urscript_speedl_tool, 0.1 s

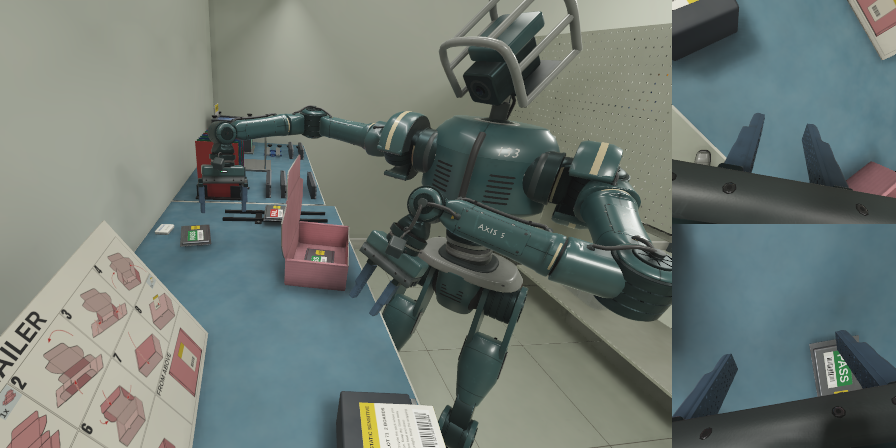R -287 394 929, 4 98 -18, -92 -4 -39, 101. L 92 386 530, -42 90 -13, -72 -24 65, 40. Base. Camera 532, 4 41 91, 100 -9 0

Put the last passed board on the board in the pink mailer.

speedl(in_tool([0.000, 0.000, 0.000, 0.00, 0.00, 0.00]), a=5) # right
rq_move(20) # right
speedl(in_tool([0.000, 0.000, 0.000, 0.00, 0.00, 0.00]), a=5) # left
rq_move(162) # left
set_base([0.005, -0.091, 0.32])
